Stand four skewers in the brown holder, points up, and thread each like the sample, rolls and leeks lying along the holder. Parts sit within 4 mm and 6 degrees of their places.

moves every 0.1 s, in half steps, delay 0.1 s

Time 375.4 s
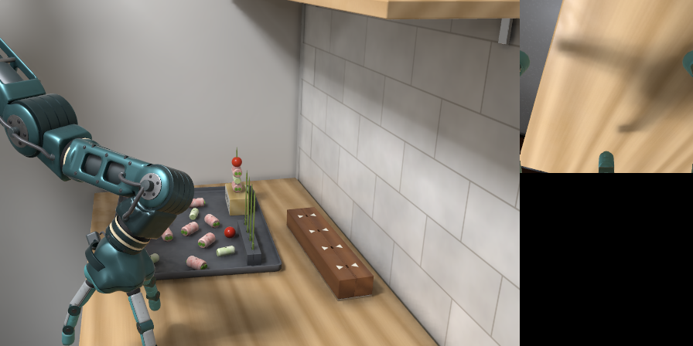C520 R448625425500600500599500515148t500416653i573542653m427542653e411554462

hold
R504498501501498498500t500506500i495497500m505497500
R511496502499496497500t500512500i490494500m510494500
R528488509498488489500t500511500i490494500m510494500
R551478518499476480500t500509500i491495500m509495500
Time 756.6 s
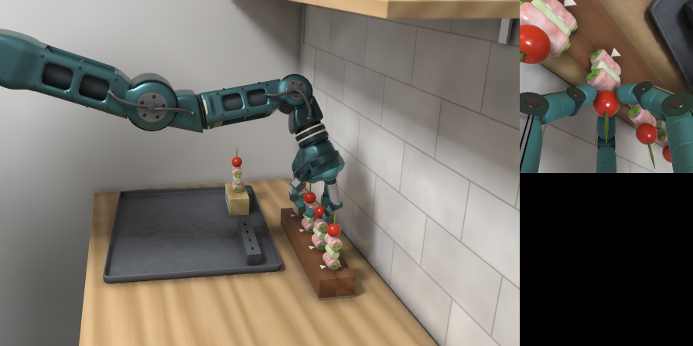C520 R530608502511597522448487585025t500480653i518510652m481511653e450550489

hold
hold
R500492500
R498480499
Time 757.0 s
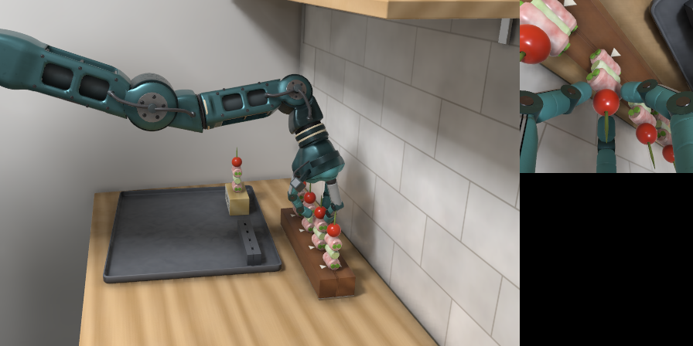C520 R530608502511597522448487585033t500475653i521512652m478513653e450550489

R494452494499500497500
R487428487496498495500
R475418476492498490500
R462418467491498484500
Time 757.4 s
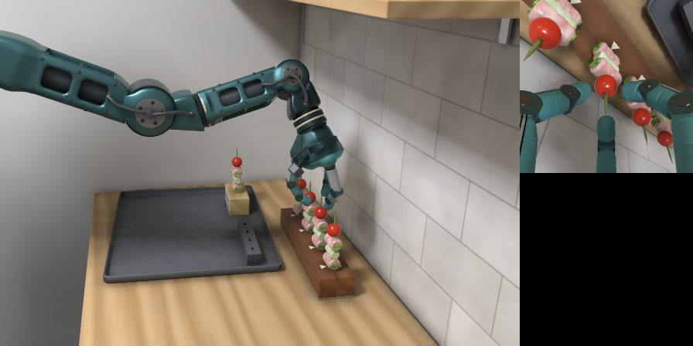C520 R529599501514597521448489584034t500475653i522513652m477513653e449553488

R449420458489496481500
R439420447486494478500
R434434441484494474500
R432460437483494472500
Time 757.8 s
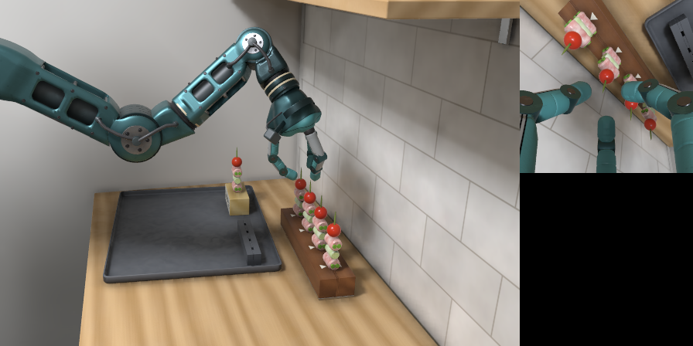C520 R519581492527595513445504583034t500475653i522513652m477513653e442566486

R437482440485496475500t500494500i505503500m496502500
R447494450487496479500t500492500i507504500m494504500
R463500465490496486500
R479502481493498493500
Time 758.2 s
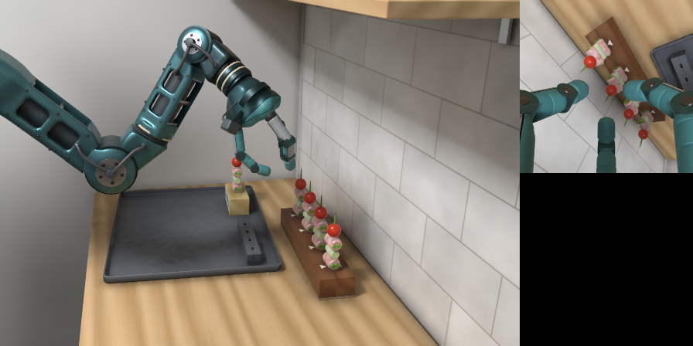C520 R506575480545589505445523580042t500470653i525515652m475515653e431579482

R493502493
R499500497498500499500
hold
R500500500
